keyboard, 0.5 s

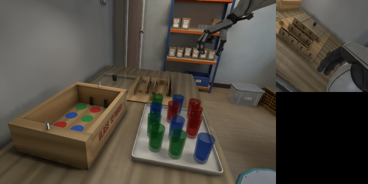R 448 173 1005, -3 100 -1, -100 -3 9, 70, tips 22 18 177, 34 108 178, 9 112 178, -14 57 94, -30 56 85. Base. Camera 376, 2 42 91, 100 -6 0

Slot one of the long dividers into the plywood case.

> a74 f33 w86 e4 j2 x41 thumb 0 16 0 index 0 -20 0 middle 0 -20 0
